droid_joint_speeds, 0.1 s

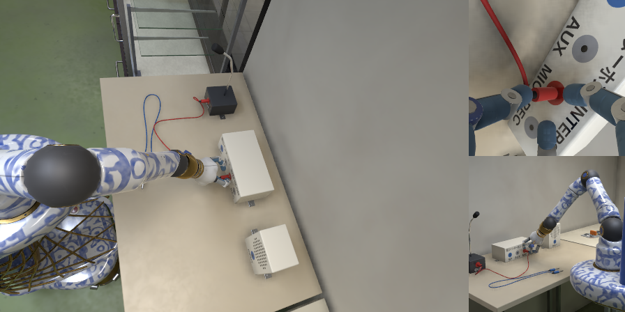R joints 47 47 38 114 -144 22 122, 630 -150 63, 68 -12 -72, 71 -15 69, 33, tips 0 -23 147, 22 12 147, -22 12 147. Torso joints 518. Base. Camera 324 -380 903, 40 29 -87, 86 -44 25

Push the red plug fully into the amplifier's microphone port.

[0.07, -0.02, 0.06, 0.13, -0.06, 0.08, 0.04, 0.90, 0.000, 0.026, -0.031, 0.000, 0.000, 0.000, 0.000, 0.000, 0.000, 0.001, 0.003, -0.001, 0.00]
